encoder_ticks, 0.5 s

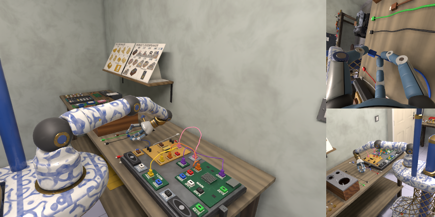R joints -17 81 -1 40 38 103 38, 482 285 44, -74 40 -55, 48 -25 -84, 22, tips 0 -40 147, 8 4 147, -8 3 147. Torso joints 564. Base. Camera 17 -637 588, 57 75 -33, 80 -60 2
1854,2974,2041,2503,2484,3217,2477,22,0,-40,147,8,4,147,-8,3,147,564,0,0,2048

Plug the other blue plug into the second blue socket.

1870,3033,2065,2428,2504,3288,2499,19,0,-39,147,5,3,145,-5,3,146,564,0,0,2048
